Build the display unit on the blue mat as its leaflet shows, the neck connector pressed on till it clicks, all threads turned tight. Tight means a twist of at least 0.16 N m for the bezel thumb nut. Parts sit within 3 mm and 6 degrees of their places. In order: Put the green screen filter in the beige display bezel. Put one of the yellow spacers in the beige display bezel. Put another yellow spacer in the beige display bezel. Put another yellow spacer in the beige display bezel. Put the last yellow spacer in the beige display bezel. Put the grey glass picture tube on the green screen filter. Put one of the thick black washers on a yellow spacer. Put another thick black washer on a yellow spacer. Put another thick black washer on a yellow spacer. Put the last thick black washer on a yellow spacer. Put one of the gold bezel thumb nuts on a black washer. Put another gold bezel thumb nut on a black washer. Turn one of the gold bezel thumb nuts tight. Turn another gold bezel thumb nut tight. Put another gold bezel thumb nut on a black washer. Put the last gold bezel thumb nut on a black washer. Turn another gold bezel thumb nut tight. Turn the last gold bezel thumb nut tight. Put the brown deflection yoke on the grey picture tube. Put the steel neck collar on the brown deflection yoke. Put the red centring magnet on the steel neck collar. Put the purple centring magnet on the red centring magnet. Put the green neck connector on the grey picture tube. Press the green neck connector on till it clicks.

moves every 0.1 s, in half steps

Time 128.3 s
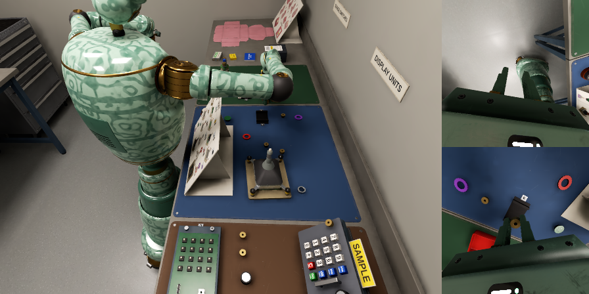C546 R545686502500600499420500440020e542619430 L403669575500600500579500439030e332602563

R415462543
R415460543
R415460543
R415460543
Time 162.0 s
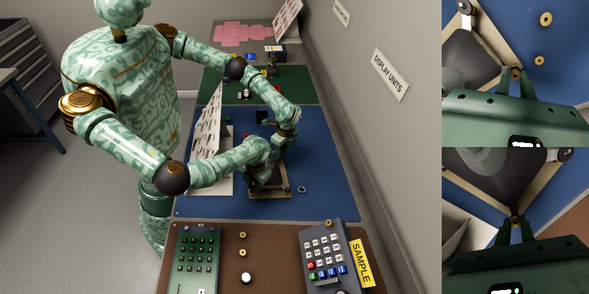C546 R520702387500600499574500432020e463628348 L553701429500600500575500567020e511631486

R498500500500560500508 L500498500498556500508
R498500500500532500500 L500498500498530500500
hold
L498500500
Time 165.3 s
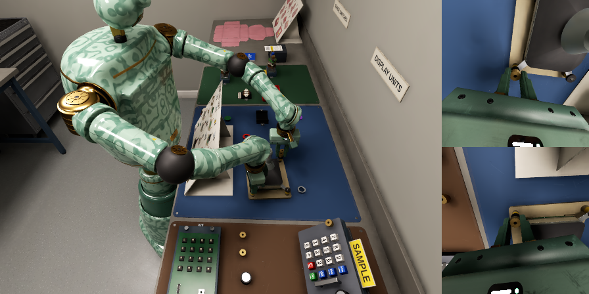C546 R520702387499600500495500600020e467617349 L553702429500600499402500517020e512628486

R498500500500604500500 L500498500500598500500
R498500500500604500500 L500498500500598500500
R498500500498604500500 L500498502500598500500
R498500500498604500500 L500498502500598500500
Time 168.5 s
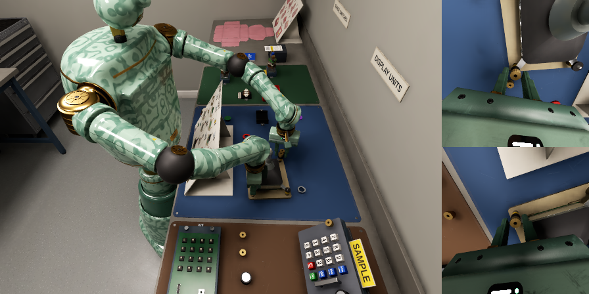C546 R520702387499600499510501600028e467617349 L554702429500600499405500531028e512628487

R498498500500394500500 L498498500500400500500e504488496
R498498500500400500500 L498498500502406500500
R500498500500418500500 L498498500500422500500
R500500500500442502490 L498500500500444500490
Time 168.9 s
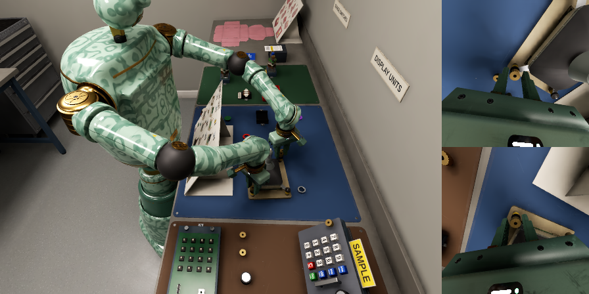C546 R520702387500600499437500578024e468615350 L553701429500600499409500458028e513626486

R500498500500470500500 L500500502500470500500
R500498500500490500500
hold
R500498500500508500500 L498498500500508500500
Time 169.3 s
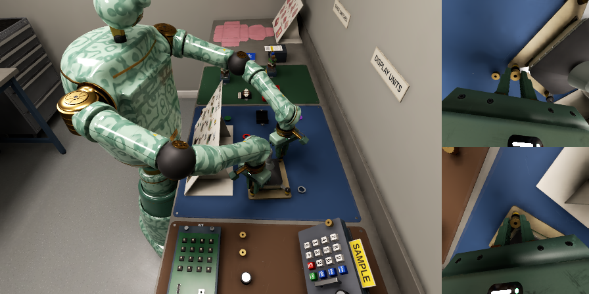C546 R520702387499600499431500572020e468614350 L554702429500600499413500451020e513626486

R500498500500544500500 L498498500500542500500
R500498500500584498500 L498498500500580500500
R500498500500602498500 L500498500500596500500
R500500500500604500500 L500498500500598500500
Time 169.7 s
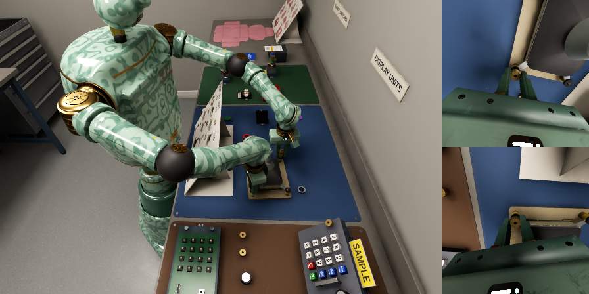C546 R520702387499600500485500599020e467616349 L553702429500600499400500508020e512627486

R500500500500604500500 L500498500500598500500e500502500
R500500500498604500500 L500498500500598500500
R500500500500604500500 L500498500500598500500
R500500500500604498500 L500498500500600500500
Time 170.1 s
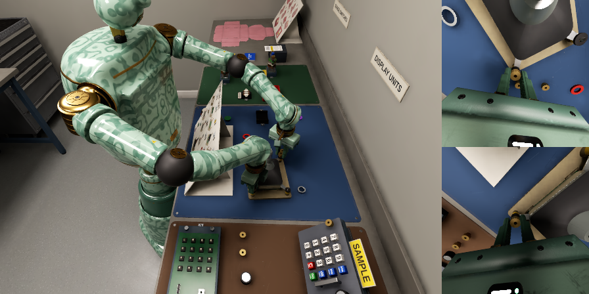C546 R520702387499600500560501580020e466619349 L553702429500600499432500574020e512628486

R498500500498604498500 L500498500500598500500
R498500500500604500500 L500498500500598500500e498500502
R498500500500602500500 L500498500500598500500
R498500500500604500500 L500498500500598500500
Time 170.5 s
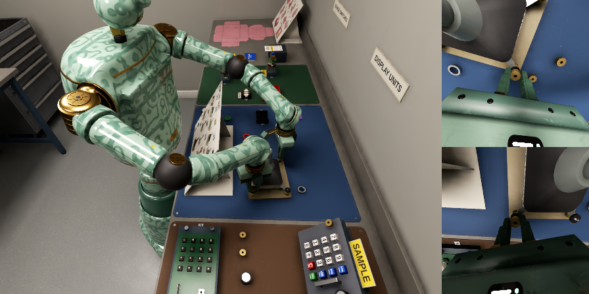C546 R520702387500600499597501523020e465622348 L553702429500600500492500600020e511629486

R498500500500604500500 L500498500498598500500
R498500500500604500500 L500498500498598500500
R498500500500602500500 L500498500500598500500
R498500500500600500500 L500498500500594500500e500500500
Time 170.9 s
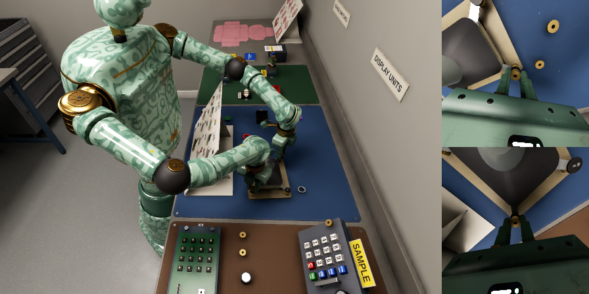C546 R520702387500600499585500447020e464626348 L553702429499600499562501578020e511631486

R498500500500582500500 L500498500500576498500
R498500500500558500508 L500498500500556498508
R498500500500532500500 L500498500500530500500
hold
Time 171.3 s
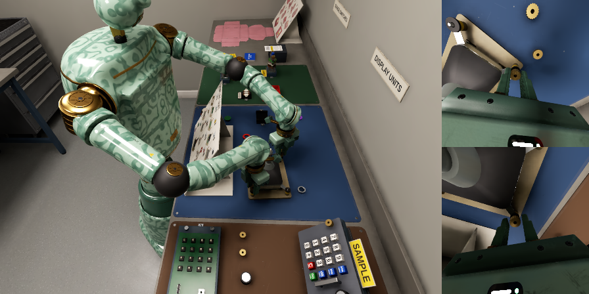C546 R520703387499600499552500414028e463629348 L553702429500600500589500545020e511631486

hold
L500498500498500500500
hold
L498500500500500500500
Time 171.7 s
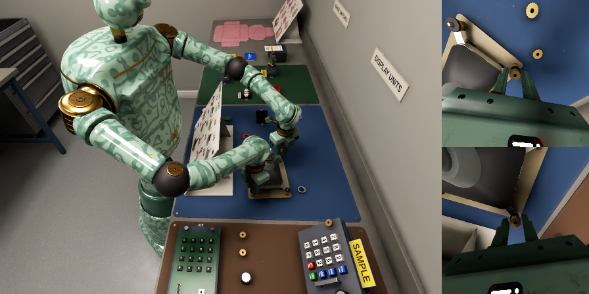C546 R520703387499600499552500414028e463629348 L554702429500600499589501545028e511631487

hold
hold
hold
R500498500500456500500 L500498502500458500500
R500498500500412500500 L500498502500416500500
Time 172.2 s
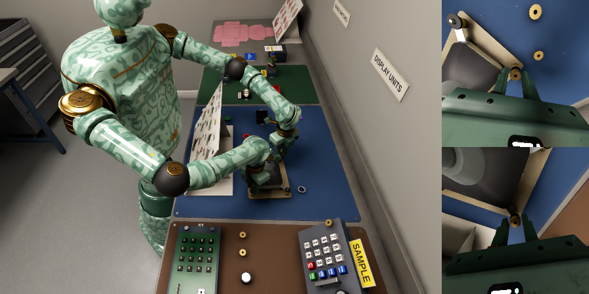C546 R520703387499600499563500422028e463628348 L553702429500600499583501556028e511631487

R500498500500398500500 L500498500500404500500
R498500502500396500500 L498500500500402500500e502490498
R498498502500396500500 L498500500500402500500
R498498500500396502500 L498498500500402500500
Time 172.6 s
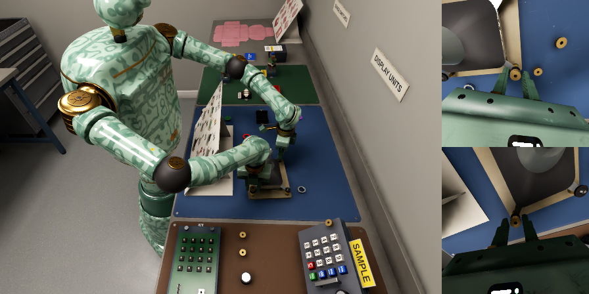C546 R520703387500600499599500489028e464624348 L553702429500600499523501597028e511630487

R500498500500396502500 L500498500500402500500
R500498500500398500500 L500498500500402500500
R500498500500396500500 L498500500502400500500e502490496
R498500500500396500500 L498498502502402500500
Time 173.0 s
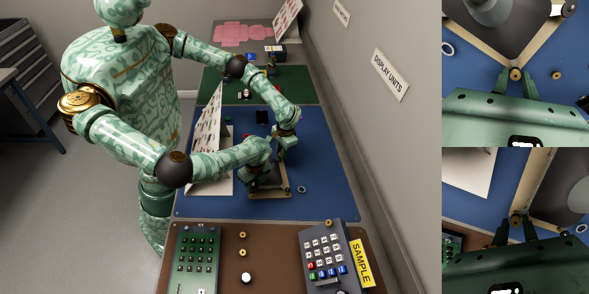C546 R520702387499600499578501563028e466621348 L553702429500600499451500587028e512629486

R498500500500396500500 L500498502500402500500
R500498500502396500500 L500498500500402500500
R500498502502396500500 L498500500500402500500
R500498500500396500500 L498500500500402500500e502488498
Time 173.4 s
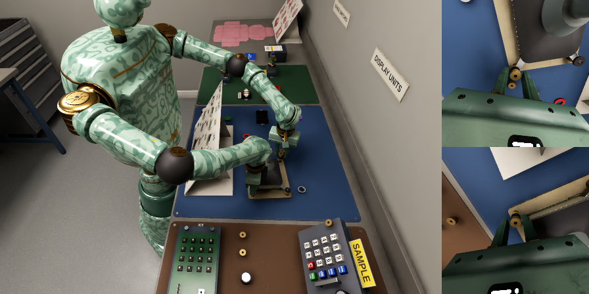C546 R520702387499600500510500600028e467618349 L553702429500600499405500530028e512628486

R498500500500396500500 L500498502500400500500
R498498500500400500500 L500498500500404500500
R500498500500418500500 L498500500500422500500
R500500500500442500490 L498498500500446500490
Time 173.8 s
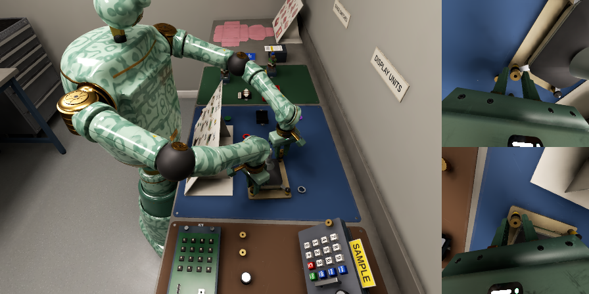C546 R520702387499600499441500581028e468615350 L553702429500600499407500463028e512626486

R500500500500468500500 L500498502500470500500
hold
hold
R498498500500508500497 L498498500500508500500
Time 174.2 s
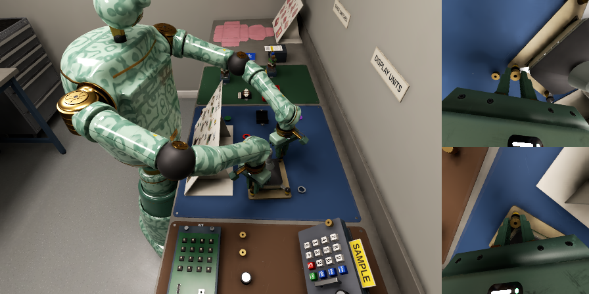C546 R520703387499600500430500572021e468615350 L554702429500600499413500451020e512626486

R498498500500544500500 L498498500500542500500
R500498500500584500500 L498498500500580500500
R500498500500602500500 L500498500500596500500
R500498500500602500500 L500498500500598500500e500502500
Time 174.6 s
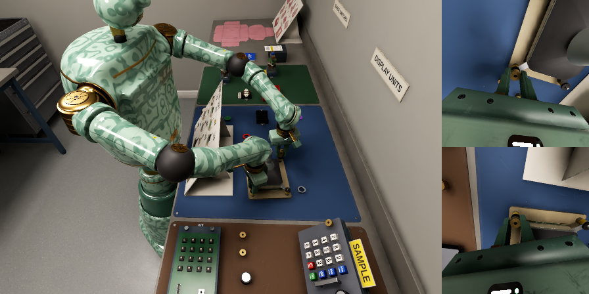C546 R520703387499600500476500597020e467616349 L553702429500600499400500499020e512627486

R500498500498602500500 L500498500500598500500
R500498500498604500500 L500498500500598500500
R500498500500604498500 L500498500500598500500
R500498500500606498500 L500498500500598500500
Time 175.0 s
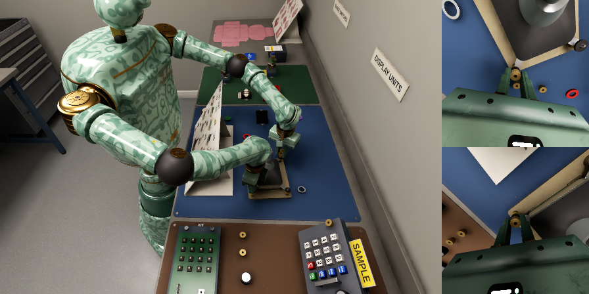C546 R520703387499600500552501585020e466619349 L553702429500600499426500567020e512629486

R500500500500604500500 L500498500500598500500
R498500500500604500500 L500498500500600500500e498500500
R498500500498604500500 L500498500498598500500
R498500500500604500500 L500498500498598500500
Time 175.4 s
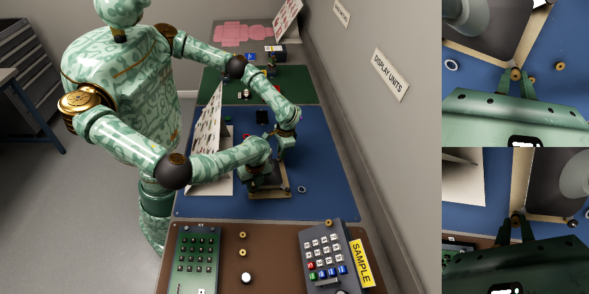C546 R520703387499600499597501523020e465623348 L553702429499600499491501600020e511630486

R498500500500604500500 L500498500500598498500
R498500500500604500500 L500498500500598498500
R498500500500604500500 L500498500500598500500
R498500500500598500500 L500498500500594500500e500498500
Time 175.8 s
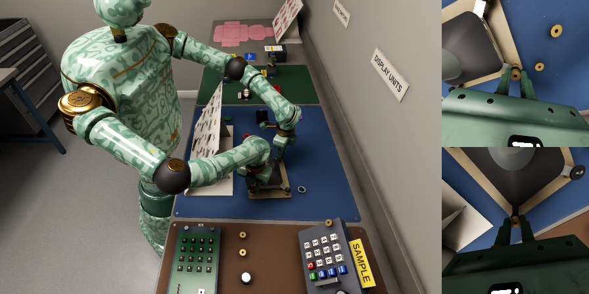C546 R520703387500600499585500447020e464627348 L553702429500600500562501579020e511631486

R498500500500582500500 L500500500500578500500
R498500500500560500508 L500500500500556500508
R498500500500530500500 L500498500500528500500
L498500500500510500500
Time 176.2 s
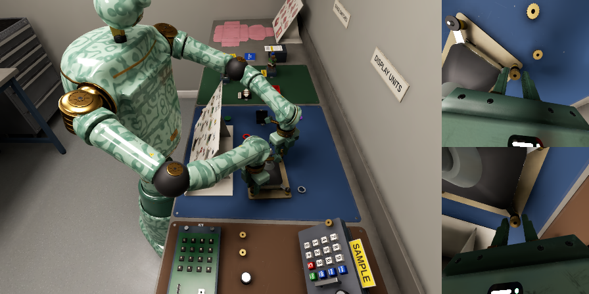C546 R520703387500600499552500415028e463629348 L554702429500600500589500546028e511631486

hold
R498498502500500500500
hold
hold
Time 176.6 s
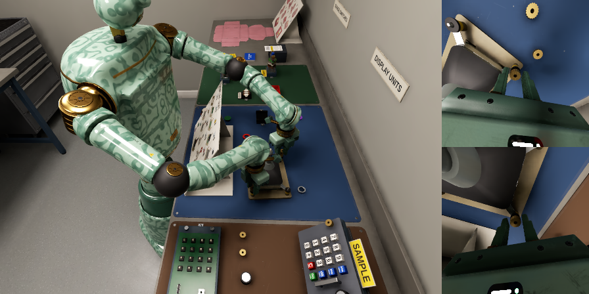C546 R520703387499600499552500414028e463629348 L553702429500600500589500545028e511631486

R500498500500456500500 L498498500500458500500
R500498500500412500500 L498498500500416500500
R498500500500396500500 L500498502500402500500
R498500500500394500500 L500500502500402500500e504492502
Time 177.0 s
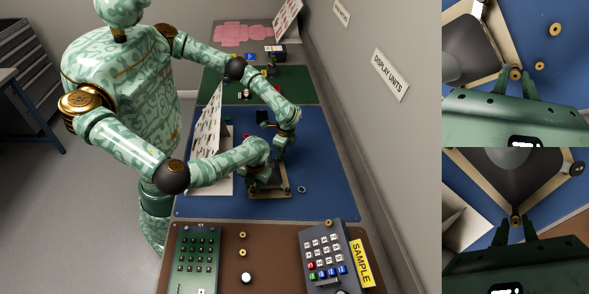C546 R520703387500600499592500461028e464627348 L553702429499600499549501587028e511631486

R500498500500396502500 L498500500500402498500
R500498502500398502500 L498498500500402498500
R500498500500398500500 L500498500500402500500
R498498500500396500500 L500498500500402500500
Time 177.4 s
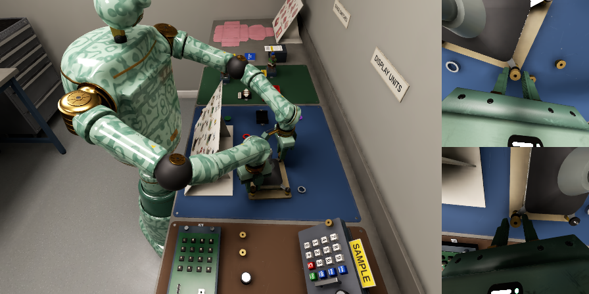C546 R520703387499600499593501538028e465623348 L553702429500600499477501597028e512630487

R498498500500396500500 L498498500500402500500e502490498
R500500500500396500500 L498498500500402500500
R500498500500398500500 L500498500500402500500
R500498500502396500500 L500500502500402500500
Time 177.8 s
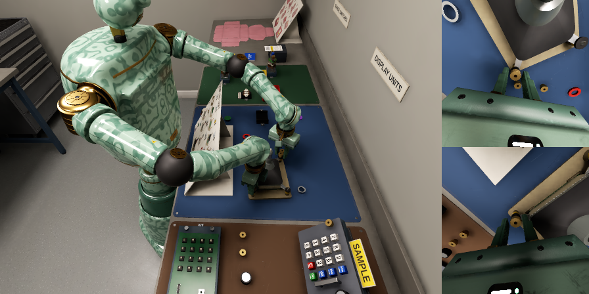C546 R520703387499600499538501592028e466619349 L553702429500600499417500555028e512628486

R498500502502396502500 L500500502500402500500
R500498502500396500500 L498498500500402500500e504488498
R500498500500396500500 L498498500500402500500
R498498500500400500500 L498498500500406500500
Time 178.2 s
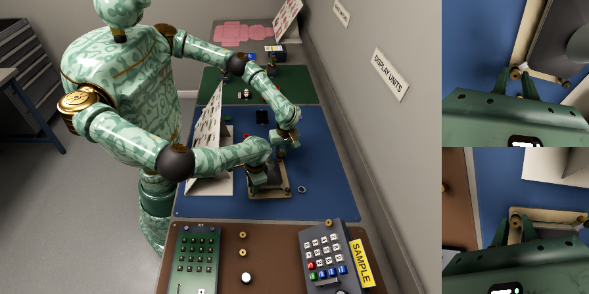C546 R520703387499600499461500592028e467616350 L553702429500600499401500484028e512627486

R500498500500418500500 L500500500500422500500
R498500500500442500490 L500498500500444500490
R498500500500470500500 L498498500500470500500
R498498500500490500500
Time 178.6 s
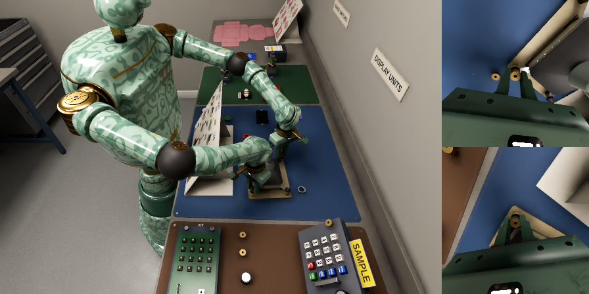C546 R520703387499600499430500572021e468615350 L554702429500600499413500451020e512626486

hold
R498498500500508500497 L498498502500506500497
R498498500500546500500 L498498502500542500500
R500498500500584500500 L498498500500580500500
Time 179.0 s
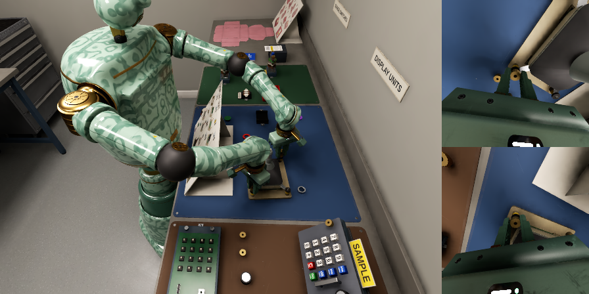C546 R520703387499600499442500581020e468615350 L554702429500600499407500463020e512627486

R500500500500600500500 L498498500500594500500e498502498
R500500500500604498500 L498498500500598500500
R500500500500604498500 L498498500500600500500
R500500500500604500500 L498498500500600500500
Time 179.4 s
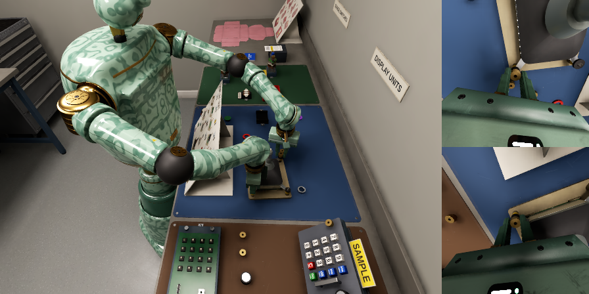C546 R520703387499600500515500599020e467618349 L553702429500600499406500535020e512628486

R500500500500604500500 L500498500500598500500
R500500500498604500500 L500498500500598500500
R500500500498604500500 L500498500500598500500e500500500
R500500500500604500500 L500498500500598500500
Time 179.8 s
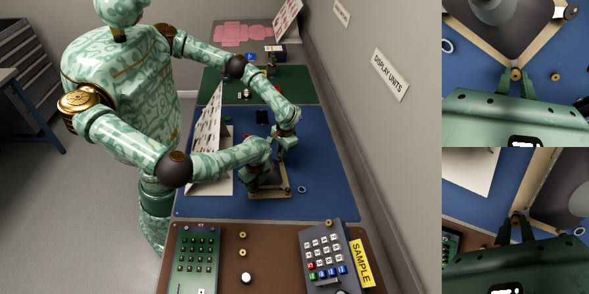C546 R520703387499600499586501551020e466621349 L553702429500600499464501593020e511629486

R498500498500604498500 L500498500500600500500
R498500498500604498500 L500498500500600500500
R498500498500606500500e496510498 L500498500500600500500
R498500498500604500500 L500498500500596500500
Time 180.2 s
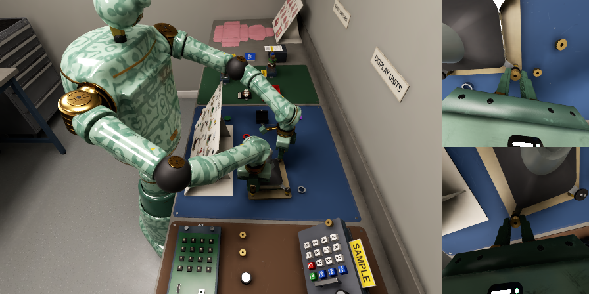C546 R520703387500600500597500474020e465624348 L553702429499600500537501593020e511631486

R498500500500604500500 L500498500500598500500
R498500500500600500500 L500498500500596500500e500500502
R498500500500582502500 L500498500500578500500
R498500500500558502508 L500498500498554500508
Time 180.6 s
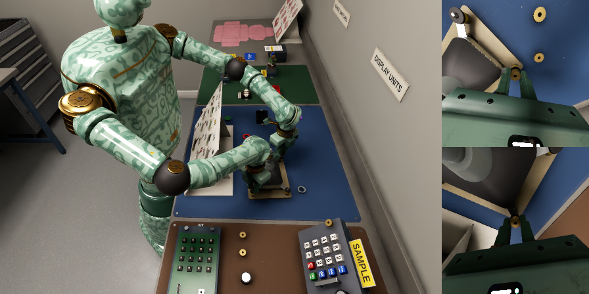C546 R520703387499600499563500422020e464628348 L553702429499600500583501556020e511631486

R498500500500530500500 L500498500498528500500
R498498500 L500498500500510498500
hold
R500498500500500500500
hold
